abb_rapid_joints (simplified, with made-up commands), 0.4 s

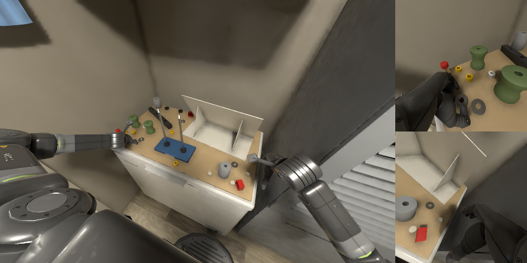R joints 36 27 -44 125 19 -103 52, 417 -108 990, 0 0 -100, 100 0 0, 96, tips 15 -12 123, 21 106 124, 4 106 125, -13 107 122, -28 104 102. L joints 50 84 -90 90 19 -40 147, 413 618 872, 49 -9 -87, -18 -98 0, 25, tips 16 -19 106, 16 -75 108, 6 -44 74, -10 -40 66, -21 -39 59. Torso joints 384. Base. Head 23 44. Camera 66 35 1480, 66 28 -70, 40 -92 0
T_ROB_R: MoveAbsJ [35.6,26.9,-44.4,124.9,18.6,-103.4,52.5], v10, fine, tool0;
T_ROB_R: g_MoveTo 96.0;
T_ROB_R: Set_thumb [15.0,-12.1,123.1];
T_ROB_R: Set_index [21.1,105.7,124.2];
T_ROB_R: Set_middle [4.0,106.3,125.3];
T_ROB_R: Set_ring [-12.5,106.7,121.6];
T_ROB_R: Set_little [-28.1,104.4,102.2];
T_ROB_L: MoveAbsJ [49.9,83.7,-89.9,89.8,19.0,-39.7,147.2], v10, fine, tool0;
T_ROB_L: g_MoveTo 25.4;
T_ROB_L: Set_thumb [15.9,-18.9,106.2];
T_ROB_L: Set_index [16.3,-75.0,107.8];
T_ROB_L: Set_middle [6.0,-43.6,73.9];
T_ROB_L: Set_ring [-9.7,-40.2,65.9];
T_ROB_L: Set_little [-20.8,-39.0,59.3];
Set_torso [384.4];
Set_base [0.0,0.0,0.0];
Set_head [23.5,44.0];

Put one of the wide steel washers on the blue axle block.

T_ROB_R: Set_thumb [14.9,-12.0,123.1];
T_ROB_R: Set_ring [-12.6,106.7,121.6];
T_ROB_L: MoveAbsJ [49.6,82.9,-89.9,88.7,18.7,-39.3,147.4], v20, fine, tool0;
T_ROB_L: g_MoveTo 25.7;
T_ROB_L: Set_thumb [15.8,-18.9,106.1];
T_ROB_L: Set_index [16.3,-75.2,108.2];
T_ROB_L: Set_middle [6.0,-42.9,73.5];
T_ROB_L: Set_ring [-9.7,-40.3,65.4];
T_ROB_L: Set_little [-21.4,-39.7,59.9];
